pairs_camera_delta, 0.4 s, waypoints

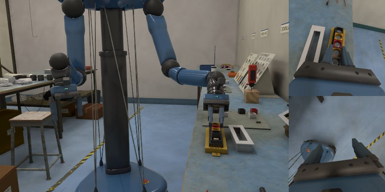R -310 80 1019, 16 99 0, -79 12 -60, 94. L 261 99 914, -18 75 -64, -97 -3 25, 27. Base. Camera 330, -2 -98 -19

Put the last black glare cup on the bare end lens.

R: position x=+0 y=+0 z=+0 | L: position x=+0 y=-1 z=+0 rotation rx=+0.0 ry=+0.0 rz=+0.0 grip=+11 | base forward=+0 left=+0 turn_left=+0.0
